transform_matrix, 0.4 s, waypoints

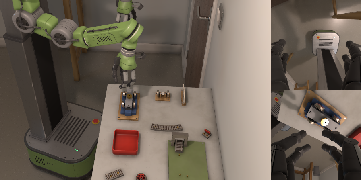R 497 -208 133, -12 -14 -98, 79 -62 -1, 33, tips 18 -28 146, 18 21 145, -18 21 145, -18 -21 145. L 350 169 160, 0 0 -100, 0 -100 0, 126, tips 18 74 147, 18 -74 147, -18 -74 147, -18 74 147. Base. Camera 982 -1266 1148, -28 69 -67, 93 38 1
right matrix: 0.606 0.787 -0.116 0.497 0.775 -0.616 -0.137 -0.208 -0.179 -0.007 -0.984 0.133; gripper: 0.033; thumb: 0.018 -0.028 0.146; index: 0.018 0.021 0.145; middle: -0.018 0.021 0.145; ring: -0.018 -0.021 0.145
left matrix: 1.000 0.000 -0.001 0.350 0.000 -1.000 0.000 0.169 -0.001 0.000 -1.000 0.160; gripper: 0.126; thumb: 0.018 0.074 0.147; index: 0.018 -0.074 0.147; middle: -0.018 -0.074 0.147; ring: -0.018 0.074 0.147
base: 0.000 0.000 0.000

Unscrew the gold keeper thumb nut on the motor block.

right matrix: 0.854 0.486 -0.185 0.514 0.473 -0.874 -0.108 -0.220 -0.215 0.005 -0.977 0.128; gripper: 0.035; thumb: 0.018 -0.026 0.146; index: 0.018 0.026 0.146; middle: -0.018 0.026 0.146; ring: -0.018 -0.026 0.146
left matrix: 1.000 0.000 0.000 0.350 0.000 -1.000 0.000 0.169 0.000 0.000 -1.000 0.160
